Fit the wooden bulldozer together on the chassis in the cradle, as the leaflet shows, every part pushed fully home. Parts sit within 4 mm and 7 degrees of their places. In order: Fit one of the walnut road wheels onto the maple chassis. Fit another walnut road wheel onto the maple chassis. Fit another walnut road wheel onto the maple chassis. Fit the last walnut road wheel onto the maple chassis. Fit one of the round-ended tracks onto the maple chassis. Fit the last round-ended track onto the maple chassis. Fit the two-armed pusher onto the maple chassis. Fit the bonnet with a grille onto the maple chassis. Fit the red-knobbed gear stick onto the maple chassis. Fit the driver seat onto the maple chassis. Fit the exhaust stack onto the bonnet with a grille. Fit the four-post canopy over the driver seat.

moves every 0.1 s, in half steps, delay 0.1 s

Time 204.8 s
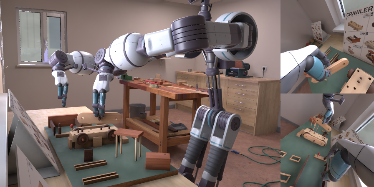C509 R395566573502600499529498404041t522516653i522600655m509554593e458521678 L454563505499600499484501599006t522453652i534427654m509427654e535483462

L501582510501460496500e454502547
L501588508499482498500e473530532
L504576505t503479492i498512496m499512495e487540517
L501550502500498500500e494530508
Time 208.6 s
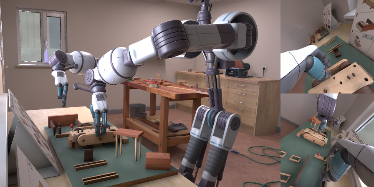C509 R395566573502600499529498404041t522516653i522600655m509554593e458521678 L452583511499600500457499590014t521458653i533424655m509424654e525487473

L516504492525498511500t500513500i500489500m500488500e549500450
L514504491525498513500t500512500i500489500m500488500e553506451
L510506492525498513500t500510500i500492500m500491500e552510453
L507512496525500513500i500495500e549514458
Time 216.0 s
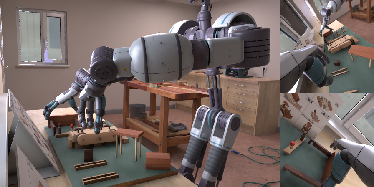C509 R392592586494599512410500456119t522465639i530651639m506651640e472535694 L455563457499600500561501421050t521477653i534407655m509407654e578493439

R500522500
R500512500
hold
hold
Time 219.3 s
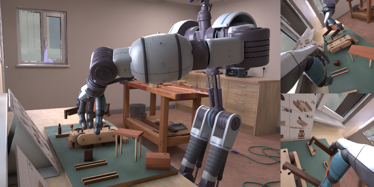C509 R438570557507599510414501551119t521476646i531639649m506638650e450509652 L455563457499600500561501421050t521477653i534407655m509407654e578493439

R586512442501556497500t499521505i499481506e495436384
R592516440501552497500t499523506i499479506m500489502e506458384
R590514441501546497500t499524506e512462391
R582512448501538497500e515460405
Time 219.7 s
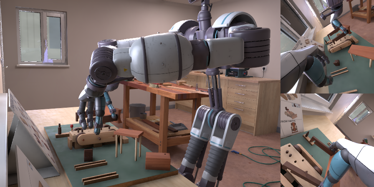C509 R456574544511599506440502580119t521476646i530639648m506638650e448495629 L455563457499600500561501421050t521477653i534407655m509407654e578493439

R561512461501526497500e514466428
R538510475501516497500e509474453
R517504488e505486477
hold
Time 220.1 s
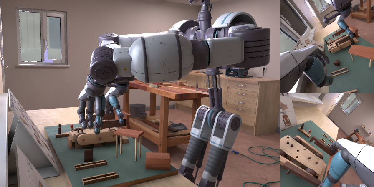C509 R468576536512599505455501589119t521476646i530639648m506638650e451487612 L455563457499600500561501421050t521477653i534407655m509407654e578493439

hold
R500500500499500498500
hold
hold
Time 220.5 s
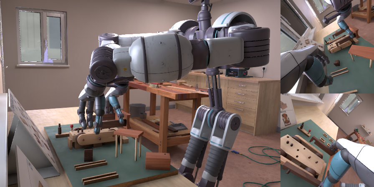C509 R468576536513599505455502589119t521476646i530639648m506638650e451487612 L455563457499600500561501421050t521477653i534407655m509407654e578493439

hold
hold
R501500502
R499504504501500502500e499488498
R499508504e500480494
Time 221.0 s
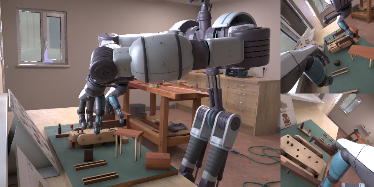C509 R468576536514599505455502589119t521476646i530639648m506638650e451487612 L455563457499600500561501421050t521477653i534407655m509407654e578493439

R501508502e501480491
R500508500t500525506i499478506e501482491
R500510500e501482491
R500510500e503482491
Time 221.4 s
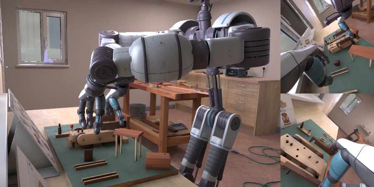C509 R468579537513599505455501589119t522476646i530639649m506638650e451483610 L455563457499600500561501421050t521477653i534407655m509407654e578493439

R500508500e503482491
R500508500e501486491
R500512500e501498496
R500510500e501504497
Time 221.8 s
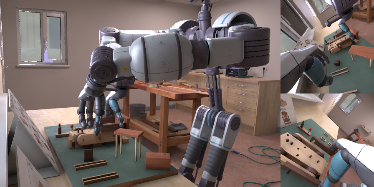C509 R468581537513599505455501589119t522476646i530639649m506638650e452480608 L455563457499600500561501421050t521477653i534407655m509407654e578493439

R497508499
R500512500
R500512500
R500508500498500501500
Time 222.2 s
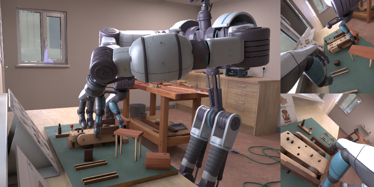C509 R468584537513599505455501589119t522476646i530639649m506638650e452482608 L455563457499600500561501421050t521477653i534407655m509407654e578493439

R500510500
R500510500
R500510500
R500508500
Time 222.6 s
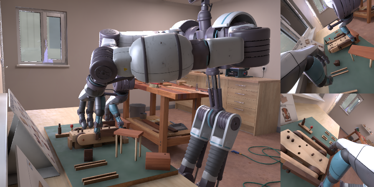C509 R467586537513599504455502589119t522476646i530639649m506638650e452484608 L455563457499600500561501421050t521477653i534407655m509407654e578493439

R502510499
R502510499
R500510500
R498510501
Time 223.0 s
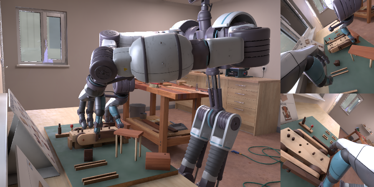C509 R468588537512599504455502590119t522476646i530639648m506638650e452485607 L455563457499600500561501421050t521477653i534407655m509407654e578493439

R498512501
R497512499
R497512499
R500494500
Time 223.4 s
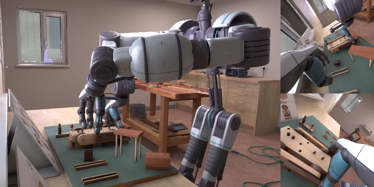C509 R468590537512599504455502589119t521476646i530639648m506638650e452486607 L455563457499600500561501421050t521477653i534407655m509407654e578493439

hold
hold
R500500500
hold
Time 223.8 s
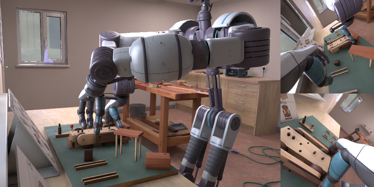C509 R468590537512599504455502589119t522476646i530639648m506638650e452486607 L455563457499600500561501421050t521477653i534407655m509407654e578493439

hold
R500500500
R500504500
R500508500
R500508500
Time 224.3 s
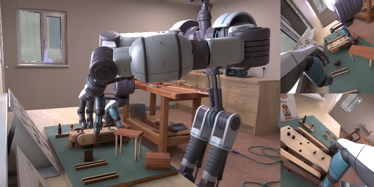C509 R468590537513599504455502589119t522476646i530639648m506638650e452487607 L455563457499600500561501421050t521477653i534407655m509407654e578493439

R500506500t500526507i500478507
R498506501500500500500
hold
R500500500t500526506i500478506m500490501
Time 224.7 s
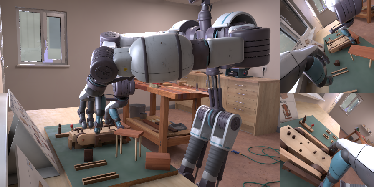C509 R468591537512599505455501589119t522475646i530639649m506638650e453487607 L455563457499600500561501421050t521477653i534407655m509407654e578493440

hold
hold
hold
hold
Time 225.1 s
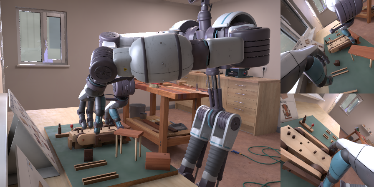C509 R468591537512599505455501589119t522476646i530639649m506638650e453487607 L455563457499600500561501421050t521477653i534407655m509407654e578493439

hold
Rt501515505i500489504m500495501 L523506505500494500500t500504500i500496500m500496500
R498500501t499500500i500499500m500499500 L549514509500486500500t500507500i500493500m500492500
Rt500499500i500501500m500501500 L577522510500476500500t500511500i500490500m500490500
Rt500499499i500500499m500501499 L589524515500466500500t500512500i500489500m500489500e611486478
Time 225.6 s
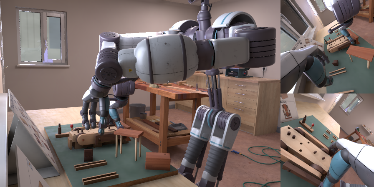C509 R467591537512599505455501589119t521475646i530639648m506639649e453487607 L460565458499600500565501424056t521480653i534403655m509403654e585493438

Rt500500499i500500499m500501499 L594530517500460500500t500512500i500489500m500489500e612480482
R500494500t498500499i500500499m500501499 L595532519500458500500t500512500i500489500m500489500
R500474500t501496497i500505497m500505496 L595534519500456500500t500511500i500489500m500489500
R496444501500498500500t502491494i500510492m500509493e494458508 L594532517500454500500t500511500i500489500m500489500
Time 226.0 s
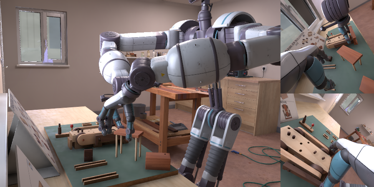C509 R468590537512599505455501589119t521474645i530641647m506640648e452487607 L480571461499600499584500445084t521494653i534390655m509390654e608490434

R486424509500486500500t497493496i500508494m500508494e494412508 L596532516502454499500t500510500i500490500m500490500
R474420517501470502500t499496498i500504497e494400519 L595534519502458499500
R459430522499454503500e492416539 L590534518502462499500
R452450527499444503500t502500500e490434552 L584534518499468498500
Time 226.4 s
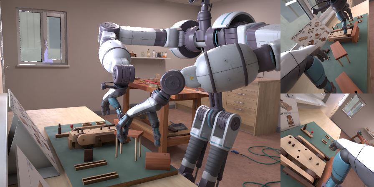C509 R463574539510599506442501581119t520466640i530649641m506649642e451467612 L502579465499600499598500479111t521508653i534376655m509377654e634487435

R448464528499440503500e489444561 L561528513499478498500
R449472525497438503500e487464574 L539520508500488500500
R449476525497438503500e486474585 L518510503500494500500
R451480525497438503500e491472585 L504504501
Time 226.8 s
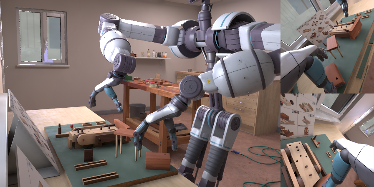C509 R454567544506600508415501552119t522466640i530649641m506649642e449460623 L514584468499600499600500493111t521508653i534376655m509376654e642487437

R453484524496438501500e494468590
R453486524494438502500e498472596
R454488526494438502500e500478601
R456490525494438502500e503490609
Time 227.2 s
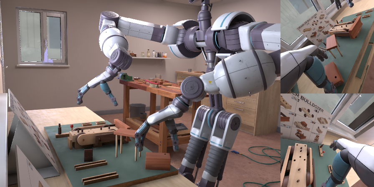C509 R443563549501600508400500508119t522466640i530649641m506649642e447453642 L514584468500600499600500494111t521508653i534376655m509376654e643487437

R456490525494438500500e506506618
R453490524496438499500e509526623
R454494526496438499500e513536620
R451494525493438498500e519526608
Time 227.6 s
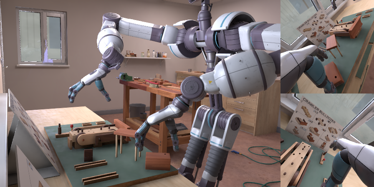C509 R433560555497600506410500456119t522466640i530649641m506649642e449455671 L515584468500600499600500494111t521508653i534376655m509376654e643487437

R452496527495438497500e520528597
R451492525495440497500e520512573
R459500522496446495500
R461494517495454497500
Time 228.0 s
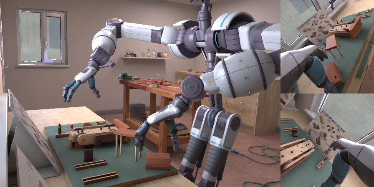C509 R423559561497600502439500421119t522466640i530649641m506649642e453456685 L515584468500600499600500494111t521508653i534376655m509376654e642487437

R465500516497460497500
R467500515499464496500
R466496513497466499500e502514512
R469500515497468499500e499552523
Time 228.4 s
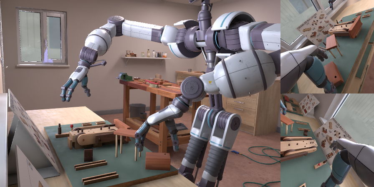C509 R416558564497600500466499406119t522466640i530649641m506649642e454455687 L515584468500600499600500494111t521508653i534376655m509376654e642487437

R468502517499466496500e499576528
R462500519499462498500e499588522
R458502520499458498500e497588509
R453508524499452498500
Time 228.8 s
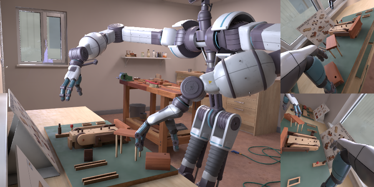C509 R408558568498600499492498400119t522466640i530649641m506649642e454472691 L514584468500600499600500494111t521508653i534376655m509376654e642487437

R442518528499446498500
R443524525499452498500
R463536516501472497500
R482532508502490499500
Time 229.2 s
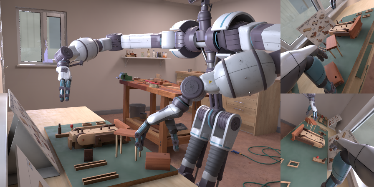C509 R398561573500600497524497403119t522466640i530649641m506649642e452482686 L514584468500600499600500494111t521508653i534376655m509376654e643487437

R494514502
hold
hold
hold
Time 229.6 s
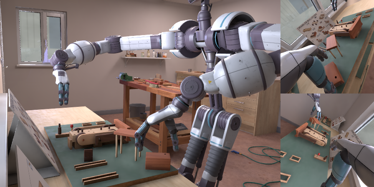C509 R396565574501600498529498404119t522466640i530649641m506649642e451484683 L514584468500600499600500494111t521508653i534376655m509376654e642487437

hold
R498502501
hold
L500502500
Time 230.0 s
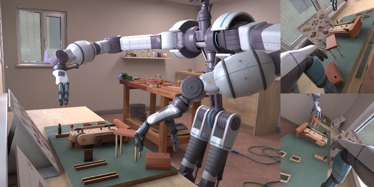C509 R396565574500600498529498404119t522466640i530649641m506649642e451484683 L514584468500600499600500494111t521508653i534376655m509376654e642487437

L501514502
L501530502502500499500
L501536502
L500534500
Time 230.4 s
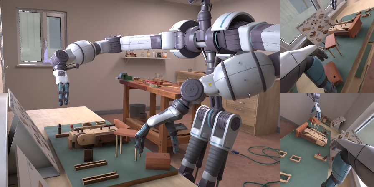C509 R396565574500600498529498404119t522466640i530649641m506649642e451484683 L515588468500600500600500494111t521508653i534376655m509376654e641489437

L501526502
L500520500
L502512499
hold
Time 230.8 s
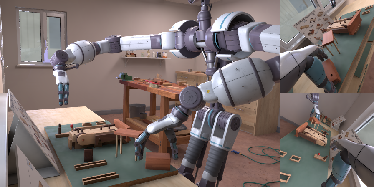C509 R396565574500600498529498404119t522466640i530649641m506649642e451484683 L514594468500600500600500494111t521508653i534376655m509376654e639491436

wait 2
Lt500496500i500503500m500504500
L500502500t500492500i500506500m500507500
Lt500490500i500509500m500510500
Lt500495500i500510500m500506500
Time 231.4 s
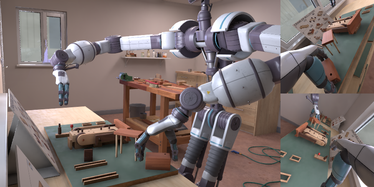C509 R396565574500600498529498404119t522466640i530649641m506649642e451484683 L515594468500600500600500494101t521502653i534381655m509381654e639491436

Lt500495500i500504500m500505500
Lt500496500i500504500m500504500
Lt500488501i499503500m500505500
Lt501474500i499511501m500512500
Lt502460497i499517500m500518498
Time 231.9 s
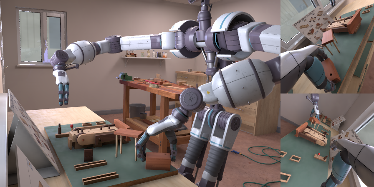C509 R396565574500600498529498404119t522466640i530649641m506649642e451484683 L515594468500600500600500494088t521496653i534388655m509388654e639491436

L500494500t502465497m500517498
L498472501i499517500m500518498
L498446501t502468497i499516500m500517498
L497420503t501471498i499515500m500515498
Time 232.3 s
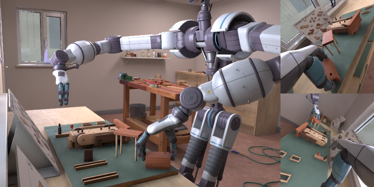C509 R396565574500600498529498404119t522466640i530649641m506649642e451484683 L514590468500600500600500494086t522494654i534388655m509388654e641489437

L494402508t501474498i499513500m499514498
L490396514500496500500t501477499i499512500m499513499
L485398518500492500500t501479499i499510500m500511499e502472499
L476406529502490499500t500481500i500508501m500509500e486482496
